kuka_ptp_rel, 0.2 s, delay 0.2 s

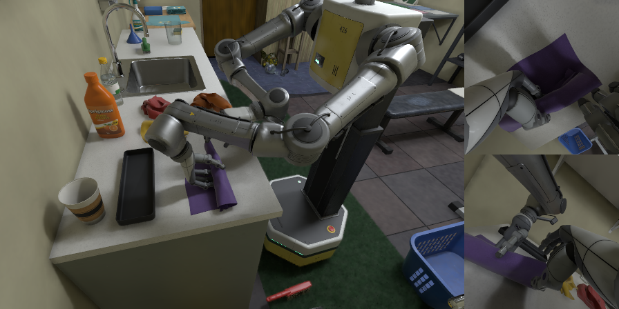R joints 72 11 -96 104 0 -105 112, 585 147 1014, 56 0 -83, 83 1 56, 62, tips 12 12 134, 25 90 135, 6 90 136, -11 90 131. L joints 60 34 -51 68 84 -116 41, 602 229 957, -91 2 -40, -40 1 92, 12, tips 15 -31 134, 25 -58 136, 7 -60 135, -11 -68 130. Torso joints 792. Base. Camera 727 755 1505, -23 -72 -66, -96 28 3

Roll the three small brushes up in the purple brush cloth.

R: PTP_REL {A1 -0.25, A2 -1.20, A3 -1.27, A4 -4.62, A5 0.34, A6 3.29, A7 1.09}
R: GRIP(61.8)
L: GRIP(0.0)
